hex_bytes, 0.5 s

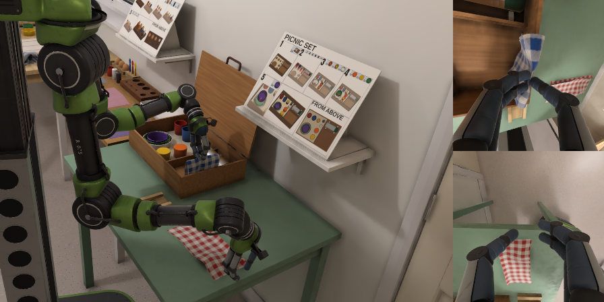R 121 905 928, 0 100 1, -75 1 -67, 32, tips 0 -25 145, 12 24 147, -12 24 146. L -16 874 1487, 18 95 -26, 54 -31 -78, 0, tips 0 11 145, 12 -5 147, -12 -7 146. Base. Camera 1027, 4 49 87, 100 -9 0

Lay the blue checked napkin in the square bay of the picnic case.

800800800800800800BD48008008008008008008008008008036638A4836809802FF3800800800800800800800800800800800800
